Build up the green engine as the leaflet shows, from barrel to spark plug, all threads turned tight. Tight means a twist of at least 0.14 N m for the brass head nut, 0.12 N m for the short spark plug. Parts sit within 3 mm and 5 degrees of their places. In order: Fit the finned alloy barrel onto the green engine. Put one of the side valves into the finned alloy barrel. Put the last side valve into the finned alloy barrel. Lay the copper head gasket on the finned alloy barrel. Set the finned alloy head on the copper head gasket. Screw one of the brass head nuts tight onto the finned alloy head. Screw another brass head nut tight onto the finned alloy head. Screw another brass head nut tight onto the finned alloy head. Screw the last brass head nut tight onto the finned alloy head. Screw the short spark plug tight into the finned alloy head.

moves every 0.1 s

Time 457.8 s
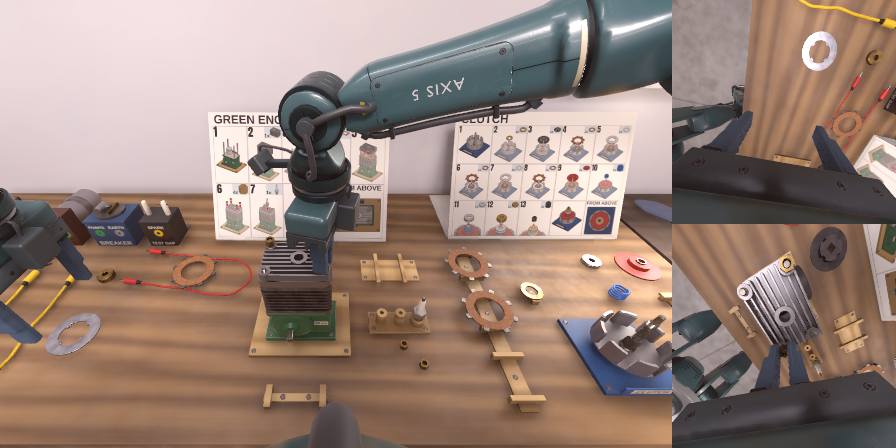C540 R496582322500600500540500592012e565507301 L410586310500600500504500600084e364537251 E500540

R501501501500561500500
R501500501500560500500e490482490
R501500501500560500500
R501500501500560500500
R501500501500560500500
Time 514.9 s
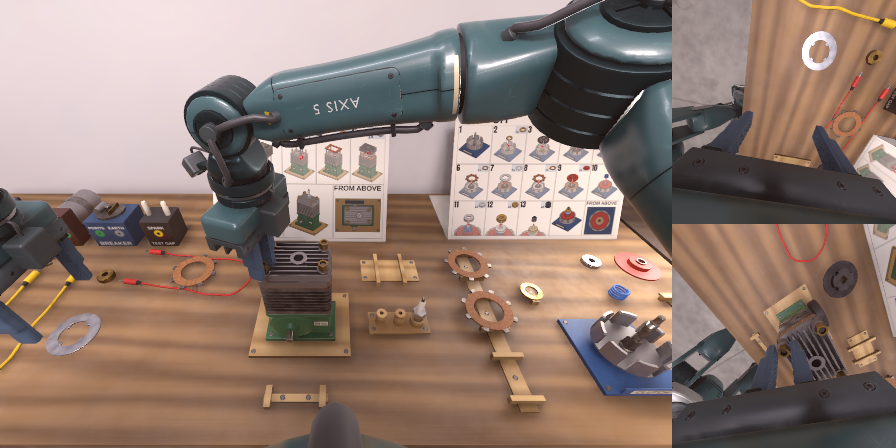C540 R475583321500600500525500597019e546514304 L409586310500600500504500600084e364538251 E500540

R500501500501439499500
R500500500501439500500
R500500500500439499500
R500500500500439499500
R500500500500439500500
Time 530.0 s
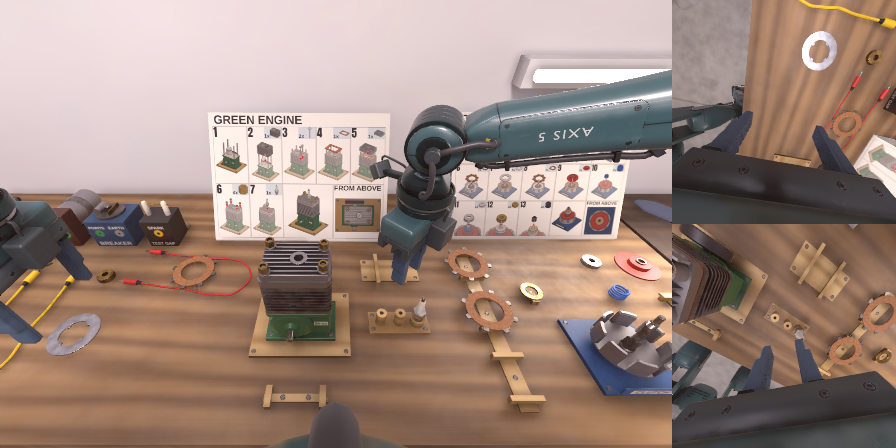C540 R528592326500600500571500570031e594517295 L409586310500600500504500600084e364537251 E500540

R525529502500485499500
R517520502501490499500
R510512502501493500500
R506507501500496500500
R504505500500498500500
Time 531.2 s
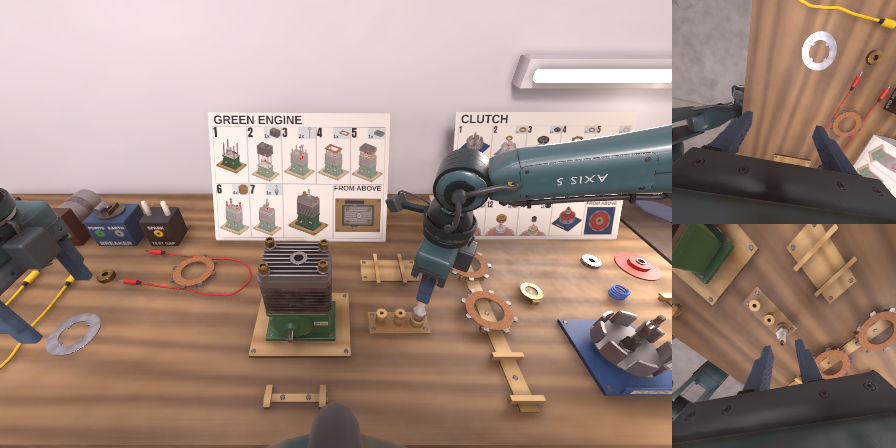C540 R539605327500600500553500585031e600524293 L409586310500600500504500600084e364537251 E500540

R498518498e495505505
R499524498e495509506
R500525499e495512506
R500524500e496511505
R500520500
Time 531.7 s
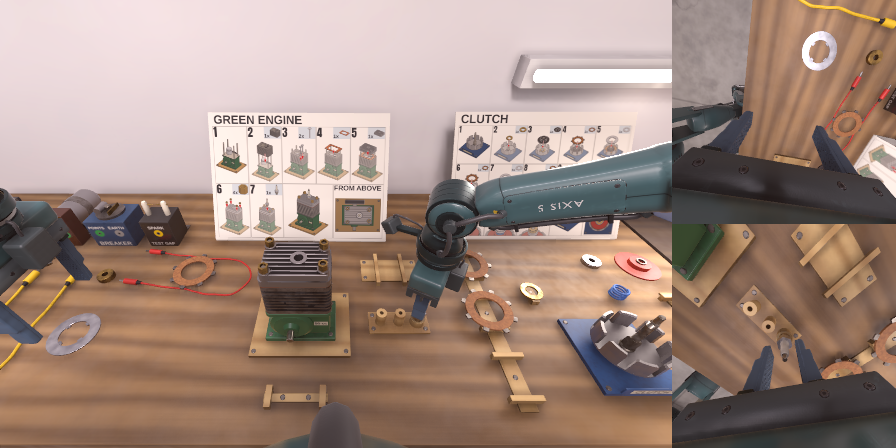C540 R538616326500600500552500585031e598528295 L409586310500600500504500600084e364537251 E500540

R500514500
R500509500
R500505500
R500504500
hold
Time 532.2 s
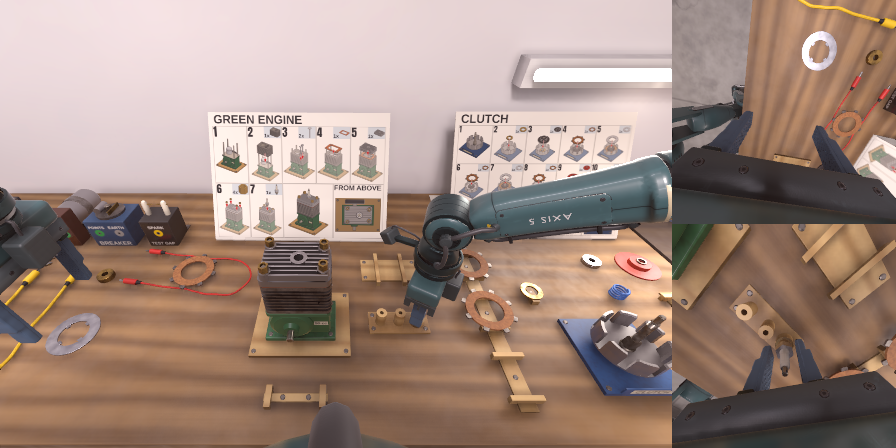C540 R538621326500600500552500585031e597531296 L409586310500600500504500600084e364537251 E500540

hold
R500500500500500500482
hold
hold
hold
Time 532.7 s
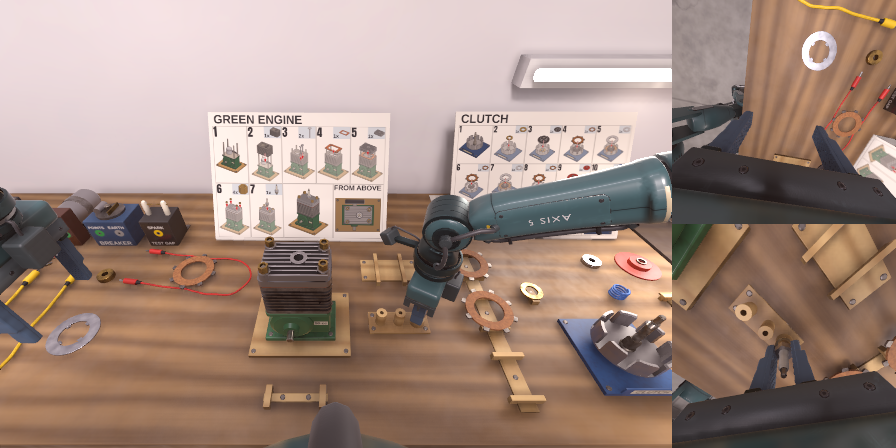C540 R538621326500600500552500585020e597531296 L409586310500600500504500600084e364537251 E500540

hold
hold
R500489500
R500477500500498500490
R496469500500489500500
R492467500500479500500
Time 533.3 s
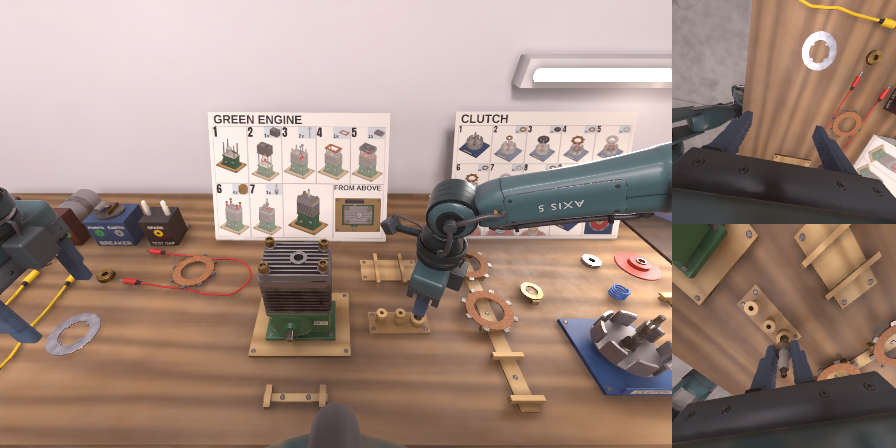C540 R537613326500600500546500589020e599527295 L409586310500600500504500600084e364537251 E500540

R487467501500469499500
R485467500500461499500
R484467500500458500500e491486501
R484467500499458500500
R483466500500458500500
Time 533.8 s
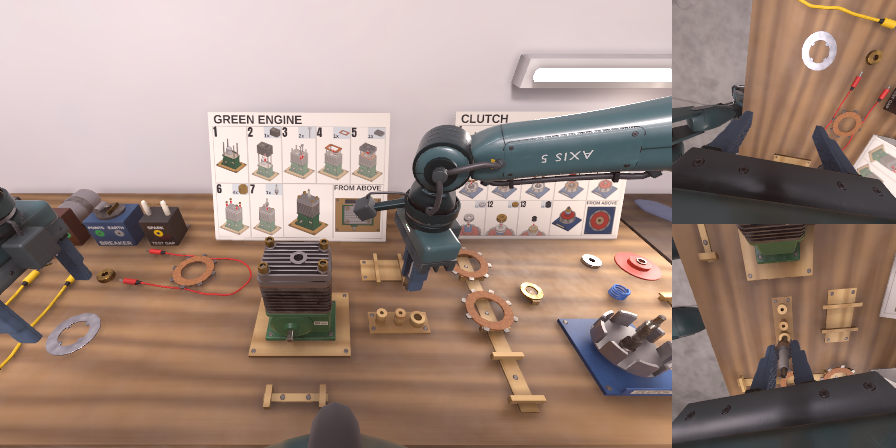C540 R530595326500600500480500598020e595520295 L409586310500600500504500600084e364537251 E500540

R483467500500458500500
R484468500500458500500
R484468501500458499500
R482470500500457499500e485491504
R479474500500457500500e483492505
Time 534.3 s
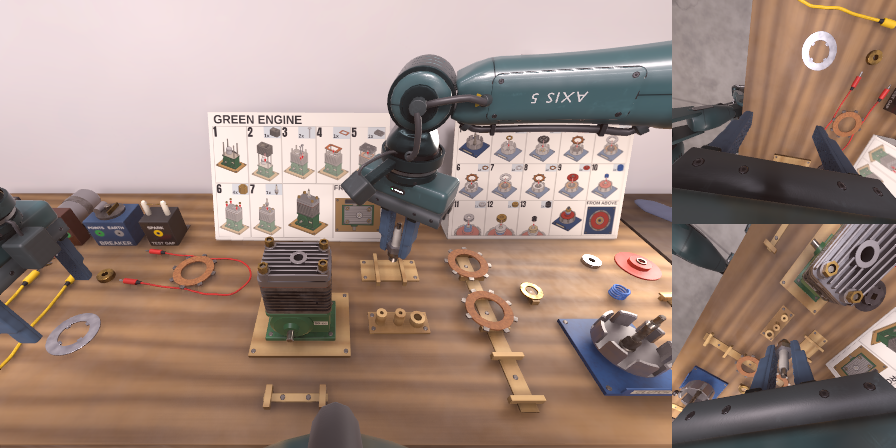C540 R521578327500600500417500555020e589516297 L409586310500600500504500600084e364537251 E500540

R476479500500457500500e481495507
R474484500500458500500e478498509
R471489500500458500500
R468492500500458500500
R465496500500458500500
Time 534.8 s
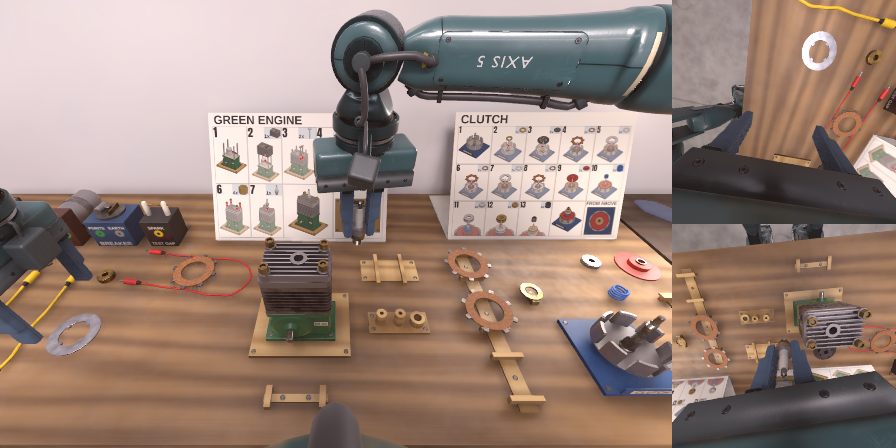C540 R506570327500600500402500480020e577516302 L409586310500600500504500600084e364537251 E500540

R464499500500458500500
R465501500501459500500
R468503500501462500500e470505505
R476505500500469500500e478504503
R485506500500478500500
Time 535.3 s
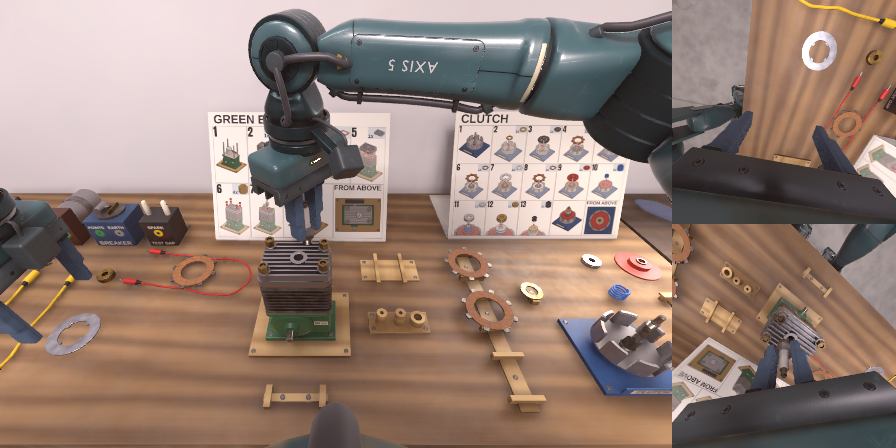C540 R490570328500600500434500425020e561519306 L409586310500600500504500600084e364537251 E500540

R492505500500486501500
R495504500500492501500
R497503500500495500500
R498502500
R500501500500499500500
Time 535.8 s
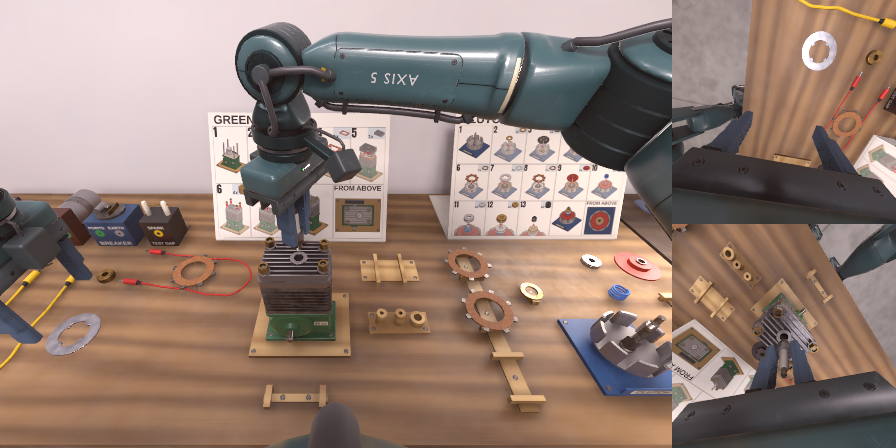C540 R487573328500600500451500413020e559521307 L409586310500600500504500600084e364537251 E500540

hold
hold
hold
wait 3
R500506500
R499512500
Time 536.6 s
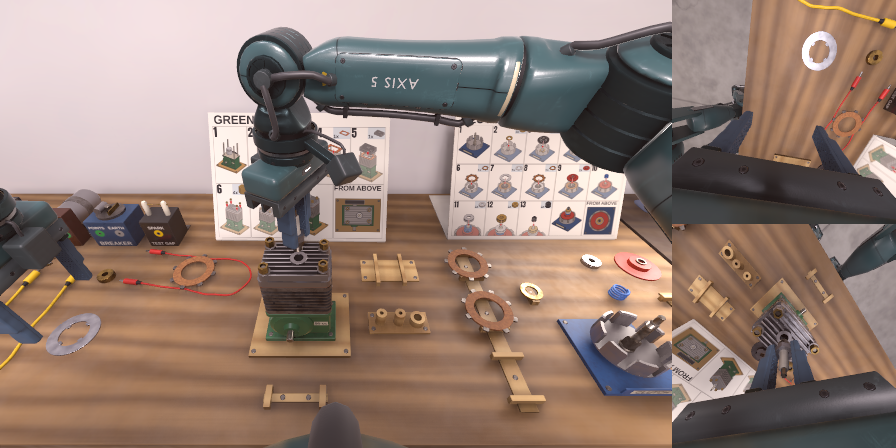C540 R487574328500600500451500413020e559521307 L409586310500600500504500600084e364537251 E500540

R500512500
R500508500501500500500
R500506500
R500505500
R500506500
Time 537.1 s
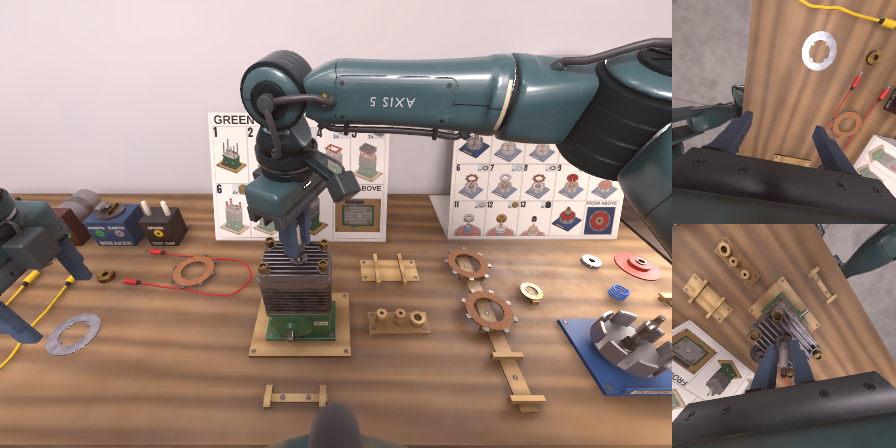C540 R487579328500600501451500413020e559523308 L409586310500600500504500600084e364537251 E500540

R500507500
hold
hold
hold
R500501500500524500505
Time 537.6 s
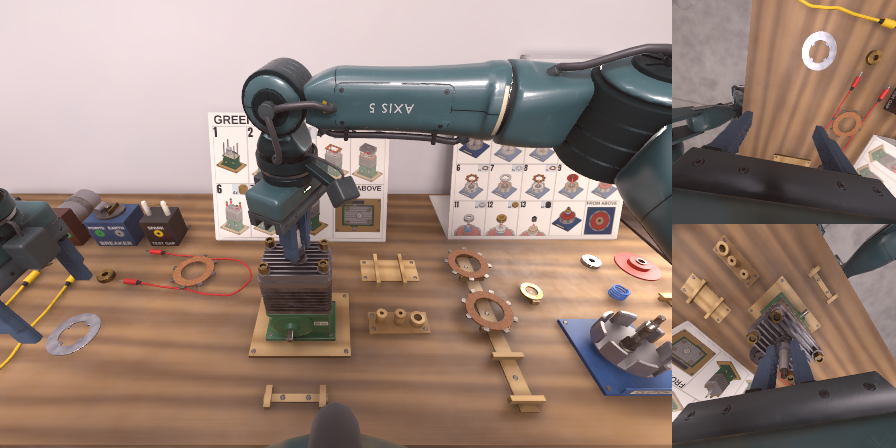C540 R487580328500600500448500415020e559524308 L409586310500600500504500600084e364537251 E500540

R500502500500549500500
R500502500500559500500e497492498
R500502500499560500500
R500502500500560501500e498490497
R500502500500561501500
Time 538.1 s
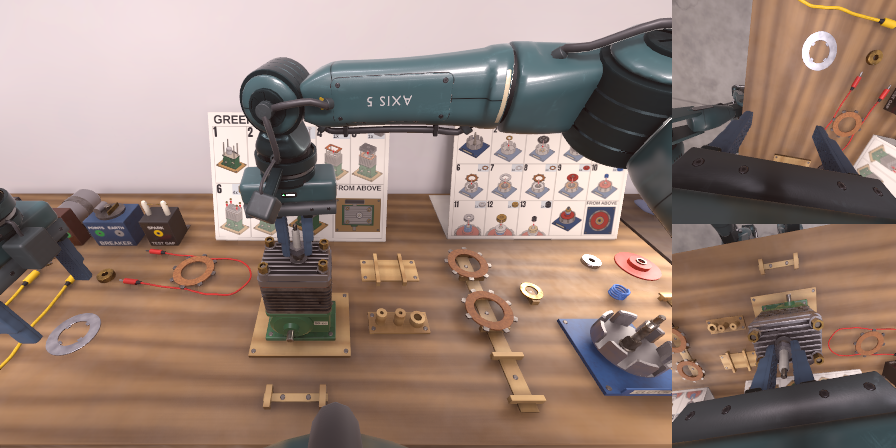C540 R487580328500600501400500505020e558520307 L409586310500600500504500600084e364537251 E500540

R500502500500561501500
R500502500500561501500e498490497
R500502500500561501500
R500502501500560501500e498487495
R500502501500560501500
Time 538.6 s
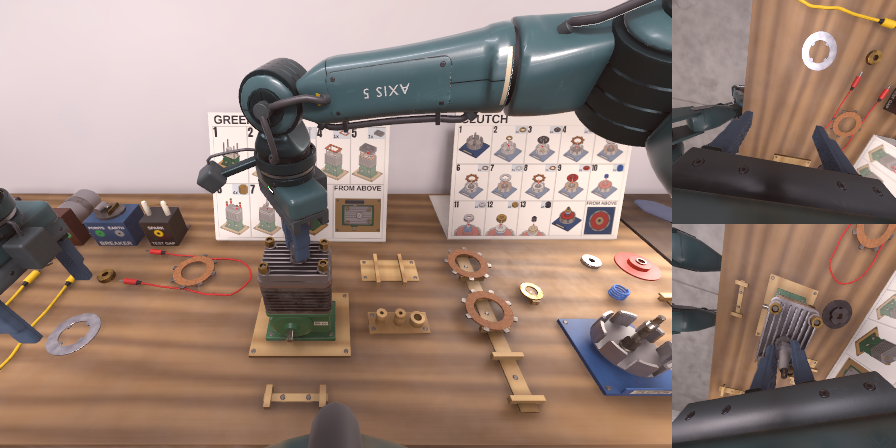C540 R487580328501600500460501592020e556514305 L409586311500600500504500600084e364537251 E500540

R500502501501561501500
R500502501501561501500
R500502501501561501500e496486493
R500502501501561501500
R500502501501561501500
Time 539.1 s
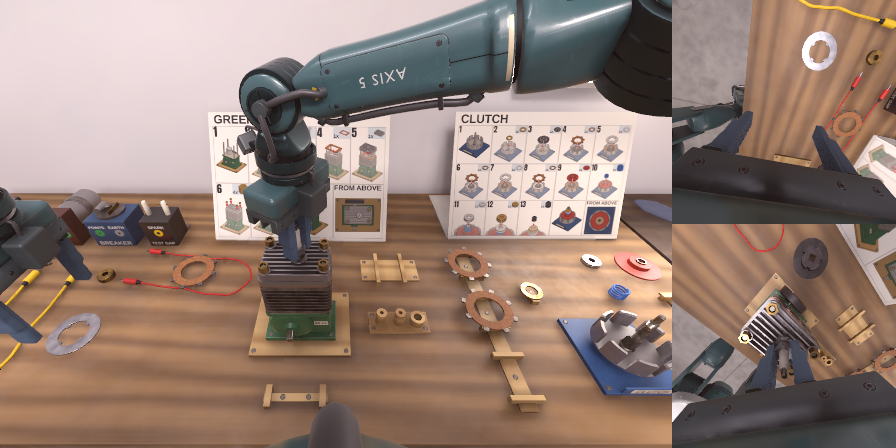C540 R487580328501600499564500577020e554507302 L409586310500600500504500600084e364537251 E500540

R500502501501560501500
R500501501501560501500e492483490
R500501501501560501500
R500501501501560501500
R500501501501560501500
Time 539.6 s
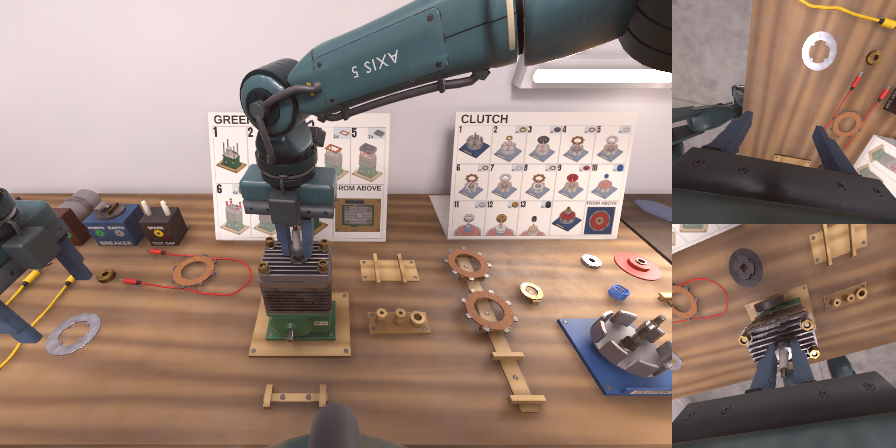C540 R487581328500600499597500478020e550500297 L409586311500600500504500600084e364537251 E500540

R500501501501561501500
R500501501501561501500e485484486
R500501501501560501500e487488488
R500501501501560501500e490492491
R500501501501556501500
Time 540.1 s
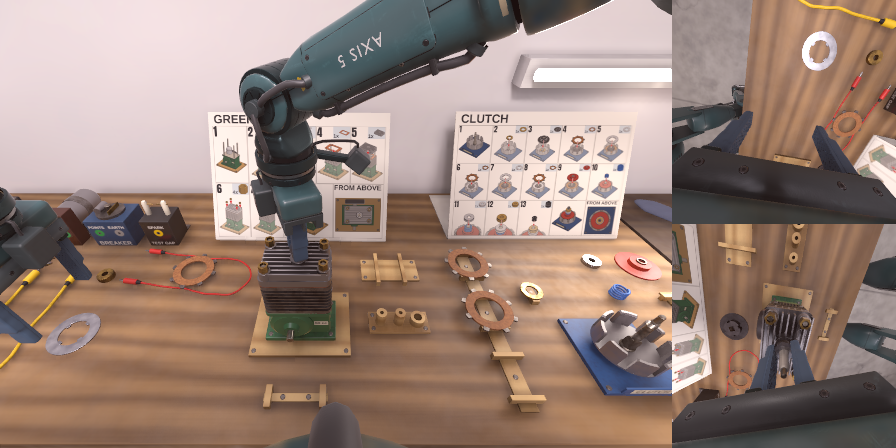C540 R487580328500600500534500406020e544493292 L409586310500600500504500600084e364537251 E500540

R500501501501535501500
R500501501501513500500
hold
hold
R500501501501483500510
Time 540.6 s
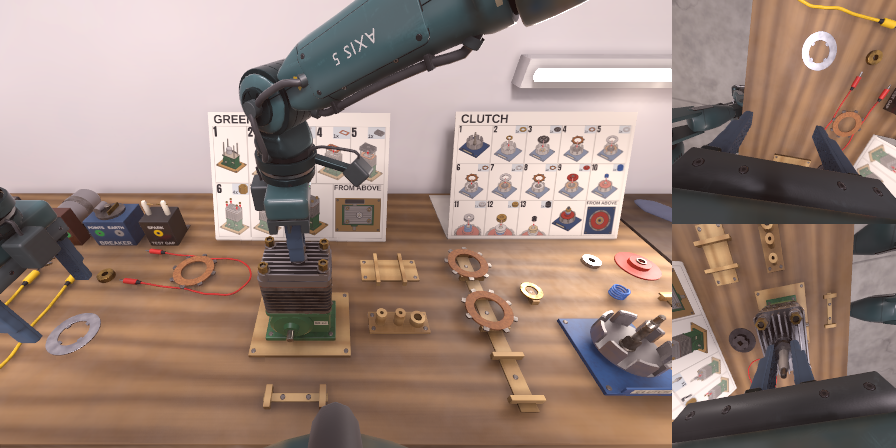C540 R487581328500600500502500400020e541492290 L409586311500600500504500600084e364537251 E500540

R500501500501465500508
R500501500500450500500
R500500500500443499500
R500499501501440500500
R499500500500439500500
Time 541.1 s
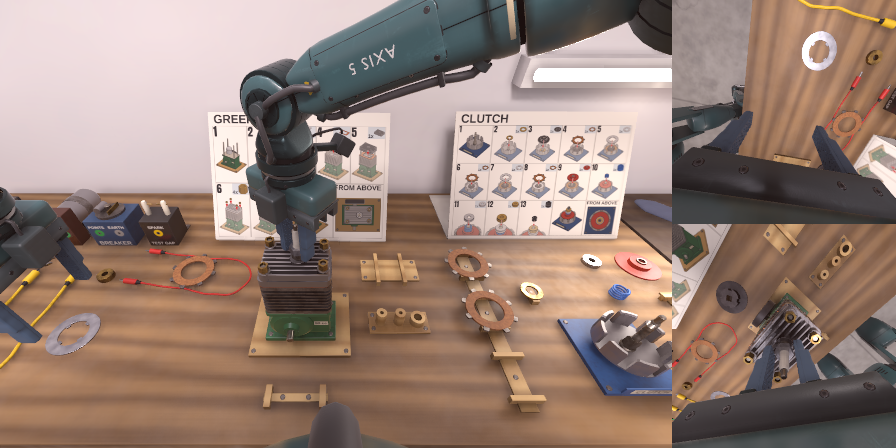C540 R487581328500600500585500447028e548498295 L409586310500600500504500600084e364537251 E500540

R500500500500439499500
R500500500500439499500
R500500500500439500500
R500501500500439500500e508513508
R500501500500439500500
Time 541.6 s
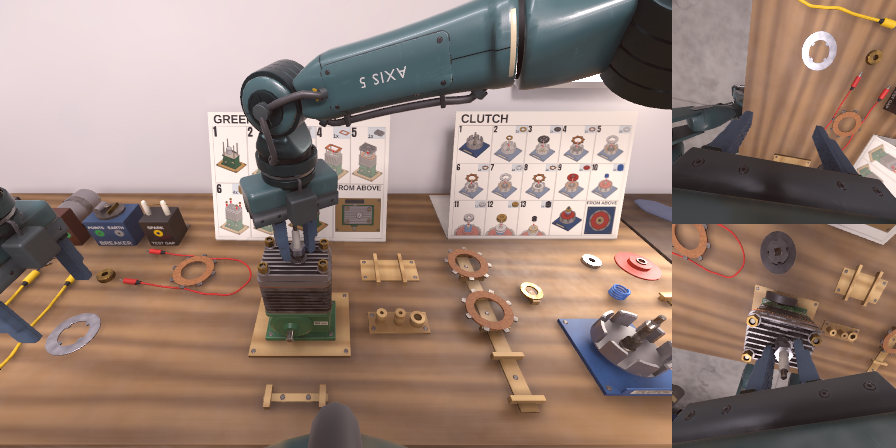C540 R487581328500600500584500554028e554506301 L409586310500600500504500600084e364537251 E500540

R500500500501439499500
R500500500501439499500
R500500500500439500500
R500500500499439500500e504511505
R500501500500440499500
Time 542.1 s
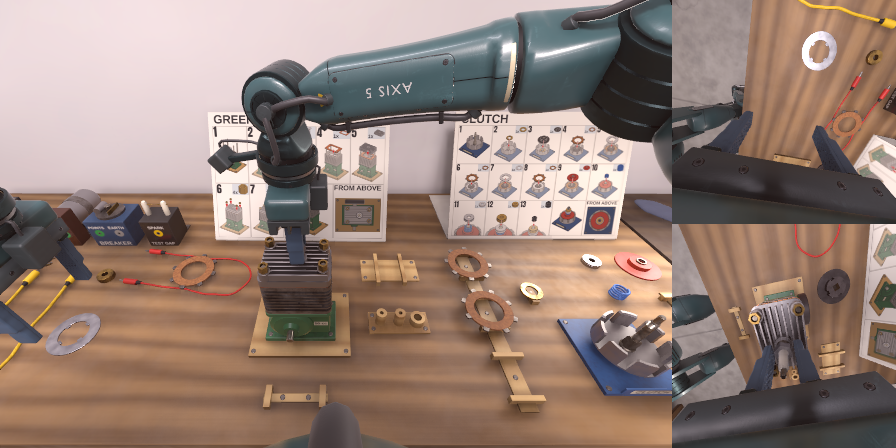C540 R487581328500600500488500599028e557513304 L409586310500600500504500600084e364537251 E500540

R499501500500439499500
R500500500500439500500
R500500500500439500500
R500500500500439500500
R500500500500439499500
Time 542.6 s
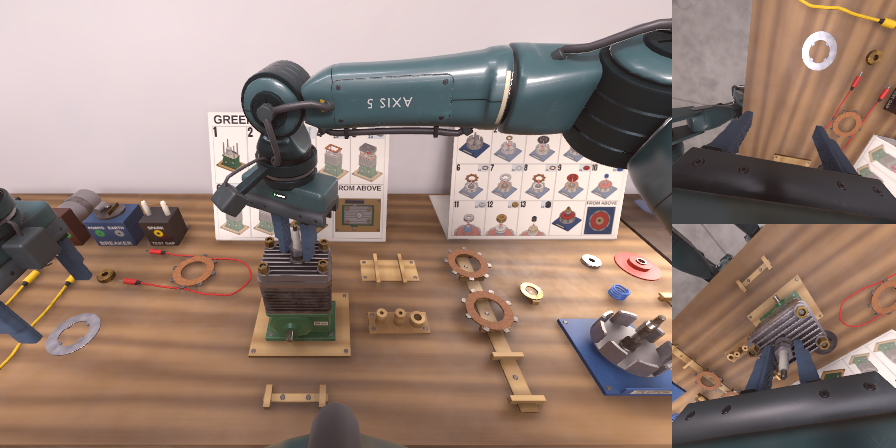C540 R487581328500600500405500532028e558520307 L409586310500600500504500600084e364537251 E500540

R500501500500439499500e501507502
R500500500500439500500
R500500499500443500500
R500500500500465500500
R500501500500491500488
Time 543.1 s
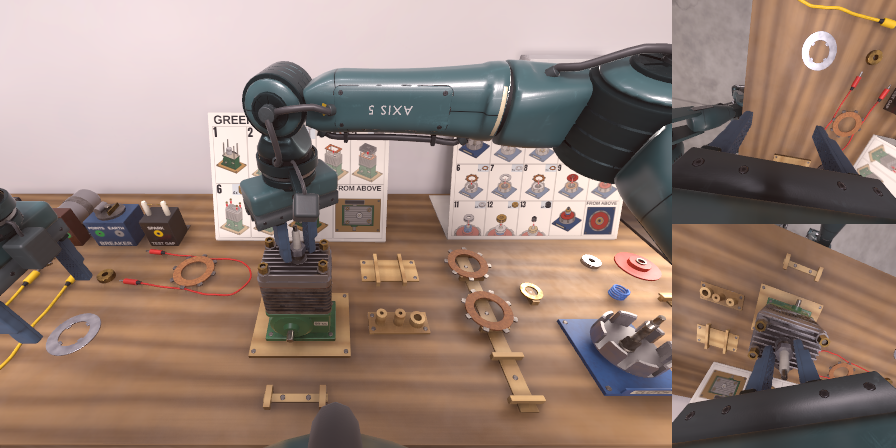C540 R487581328500600500414500449027e559524308 L409586310500600500504500600084e364537251 E500540

R500500500500523500500
R500500500500547500500
R500500500500558500500e498489497
R500500500500561500500
R500500500500562500493
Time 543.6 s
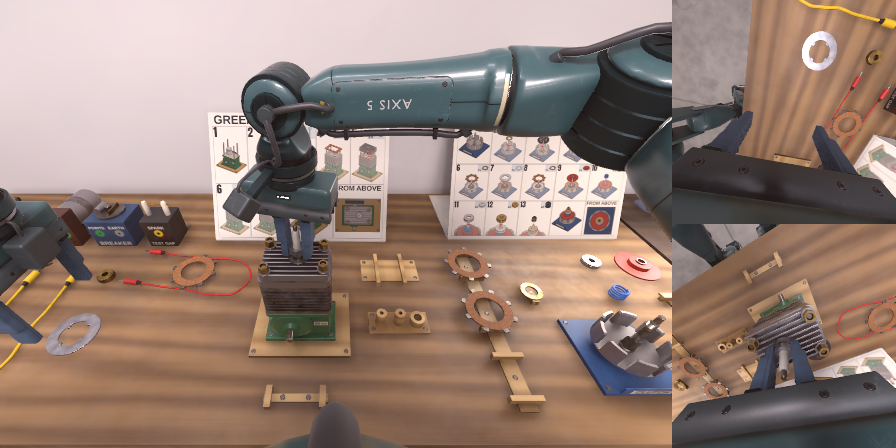C540 R487581328500600500403500524021e558520307 L409586310500600500504500600084e364537251 E500540

R500500500500561500504
R500500500500561501500e498487496
R500500500500561501500
R500500500500561501500
R500499500500561501500
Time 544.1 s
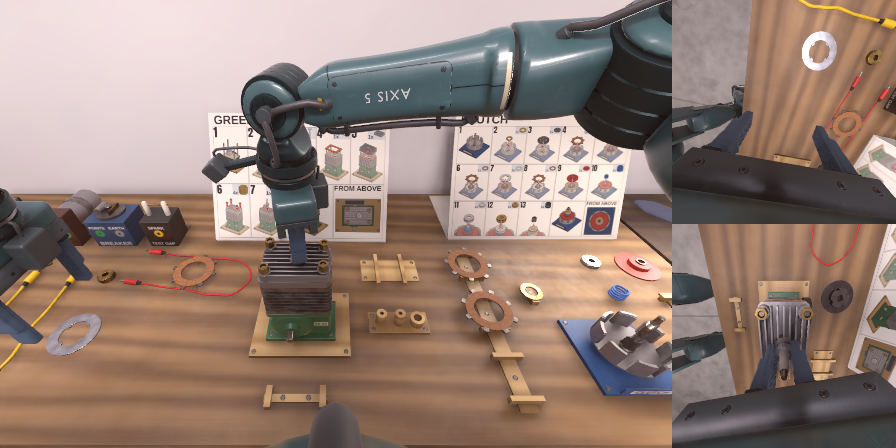C540 R487581328500600500491500600020e557515305 L409586310500600500504500600084e364537251 E500540

R500499500500561501500e496486494
R500499500500562501500
R500499500501562501500
R500499500501561501500
R500499500500561501500e493484492
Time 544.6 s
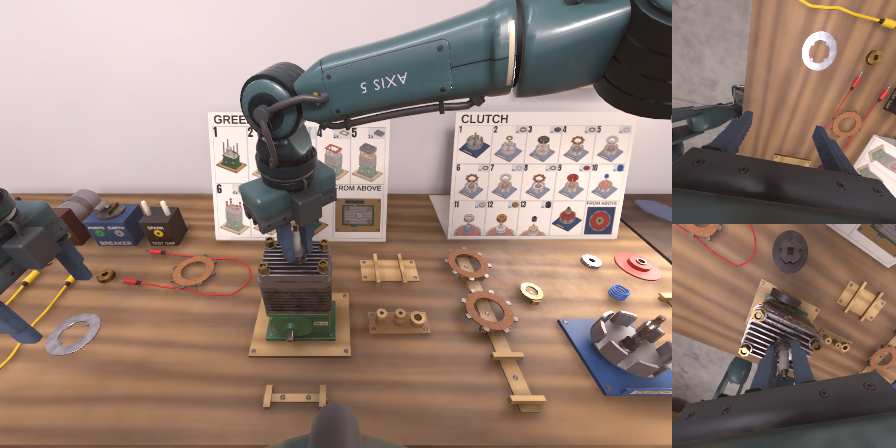C540 R487581328500600500580500561020e554508302 L409586310500600500504500600084e364537251 E500540

R500499500500561501500
R500499500501561501500
R500499500501562501500
R500499500500561501500
R500499500500561501500e488484487
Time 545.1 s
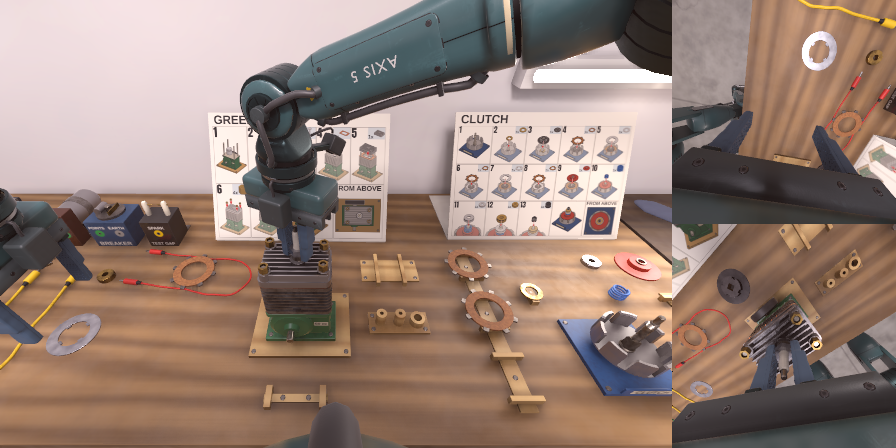C540 R487582327500600500589499454020e550500297 L409586310500600500504500600084e364537251 E500540

R500499500501561501500
R500499500501557501500
R500499500501536501500
R500498500501514500500
hold
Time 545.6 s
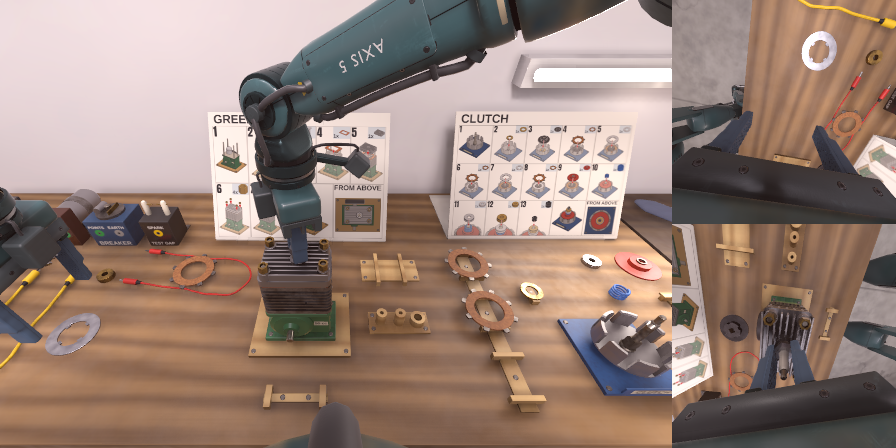C540 R487581327500600500531500405020e544494292 L409586310500600499504500600084e364537251 E500540

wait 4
R500497500
hold
hold
R500497500501483500510
R500497500501465500508
R501498499500451500500
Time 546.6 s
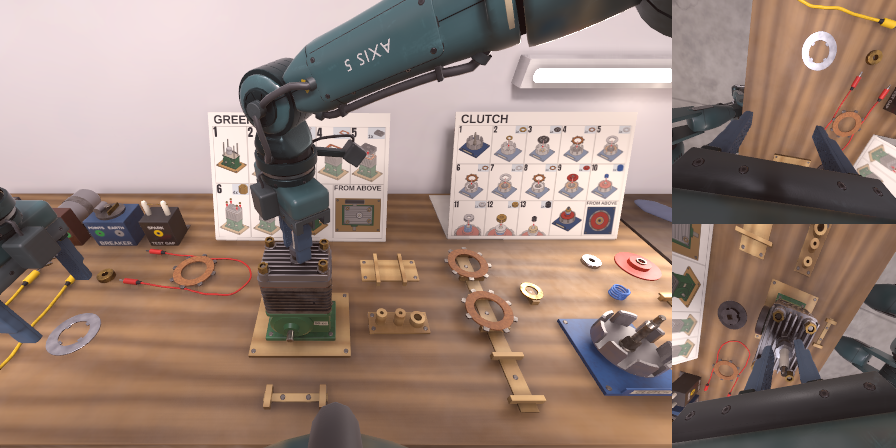C540 R487580328500600501561500421028e546496294 L409586311500600500504500600084e364537251 E500540

R501501499500444499500
R500501500500440499500
R500501500500439499500
R500501500500439499500
R500501500500439500500e507513508
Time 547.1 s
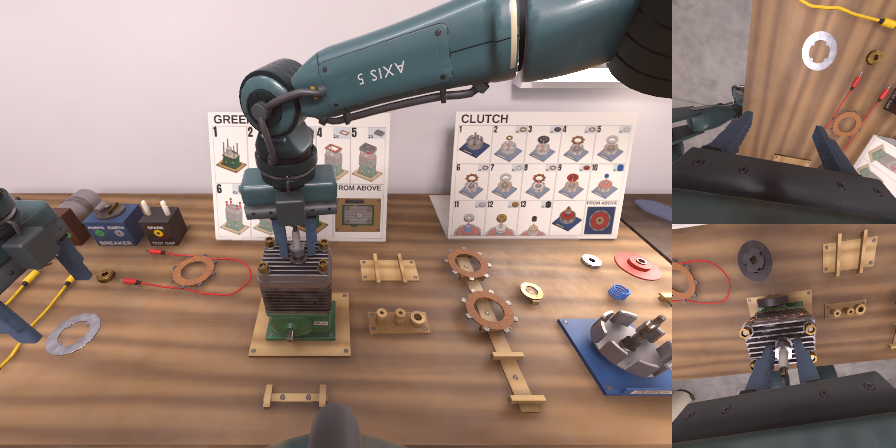C540 R487581328500600500600500508028e553504300 L409586310500600500504500600084e364537251 E500540

R500500500500439500500
R500500500500439499500
R500500500500439499500
R500501500500439500500
R500500500500440500500
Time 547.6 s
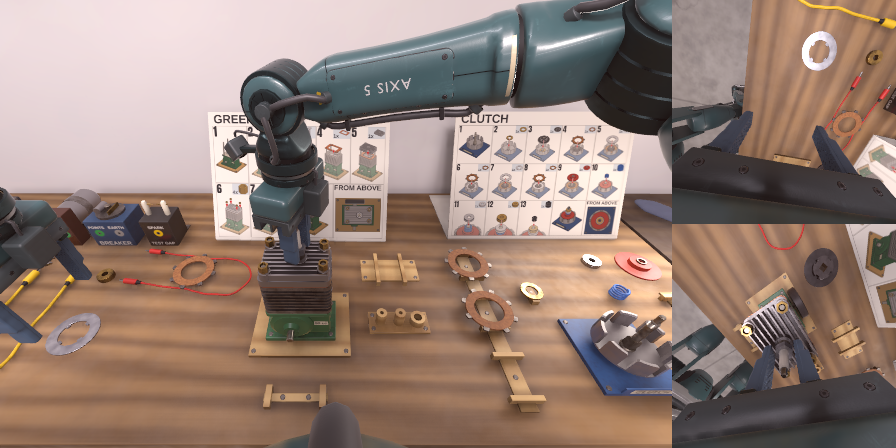C540 R487581328500600500526500597028e556511304 L409586310500600500504500600084e364537251 E500540

R500500499500440500500e503510505
R499500499500439500500
R500501500500439499500
R500501500500439499500
R500500500500439500500
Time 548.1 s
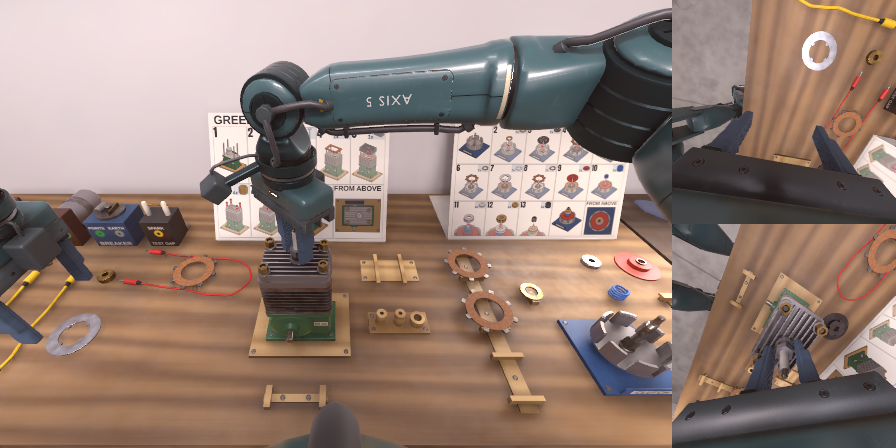C540 R487581327500600500424500565028e558518306 L409586310500600500504500600084e364538251 E500540

R500500500500439500500
R500500500500439500500e501507502
R500500500500439499500
R500500500500439499500
R500501500500439500500
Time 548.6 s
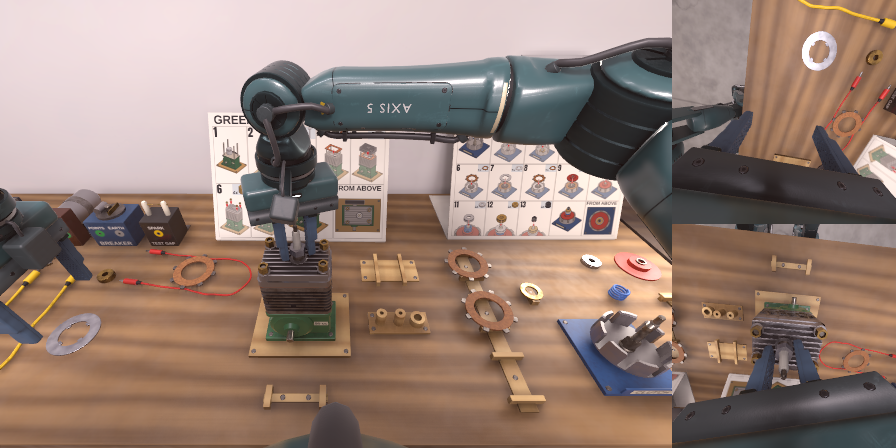C540 R487581328500600500408500460028e559523308 L409586310500600500504500600084e364538251 E500540

R500500501500443500500
R500500500500464500500
R500500500501491500488
R500500499500523500500
R500500500500547500500e499492498
